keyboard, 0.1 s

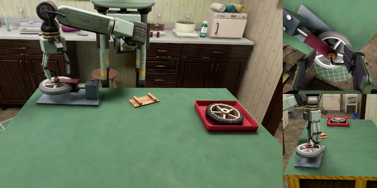R -341 346 800, 0 100 1, -79 0 -62, 70. Base. Camera 486, 2 48 88, 100 -4 0

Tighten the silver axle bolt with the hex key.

> a9 w14
